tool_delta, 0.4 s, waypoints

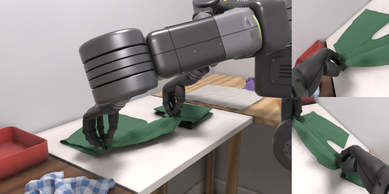R 89 336 1000, 3 100 -2, -78 3 62, 0, tips 17 51 120, 25 55 125, 4 58 125, -12 51 122, -28 54 109. L -111 364 843, 2 100 -2, 79 -3 -62, 0, tips 17 -48 121, 24 -61 126, 4 -58 125, -12 -53 122, -27 -55 109. Base. Camera 408, 0 27 96, 100 1 0

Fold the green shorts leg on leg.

R497527479506501500500t504526483i495481490m500489494r500500500l500501500 L500487490495500500500t504472482i496526489m501511495r500500500l500500500 B500500500
